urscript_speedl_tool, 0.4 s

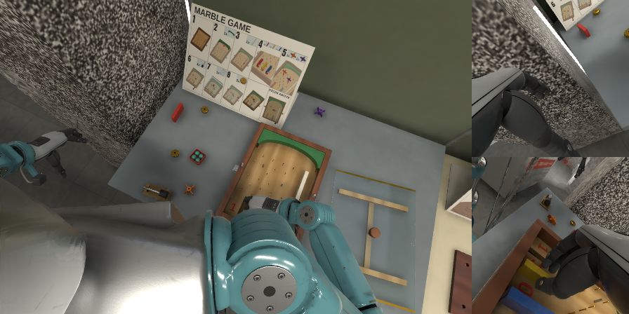R 70 755 144, -9 99 4, -87 -10 47, 18, tips 14 31 125, 21 62 126, 5 64 125. L -473 681 292, 0 100 0, -24 0 -97, 96, tips 15 12 123, 21 -106 124, 4 -106 125. Base. Camera 808, 1 92 40, 100 -1 0

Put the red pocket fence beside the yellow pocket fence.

speedl(in_tool([-0.070, 0.160, -0.050, -0.02, 0.01, -0.04]), a=5) # right
rq_move(196) # right
set_thumb([0.000, 0.000, 0.000]) # right
set_index([0.000, 0.000, 0.000]) # right
set_middle([0.000, -0.004, 0.000]) # right
speedl(in_tool([0.000, 0.000, 0.000, 0.00, 0.00, 0.00]), a=5) # left
rq_move(0) # left
set_thumb([0.000, 0.000, 0.000]) # left
set_index([0.000, 0.000, 0.000]) # left
set_middle([0.000, 0.000, 0.000]) # left
set_base([0.000, 0.000, 0.000])
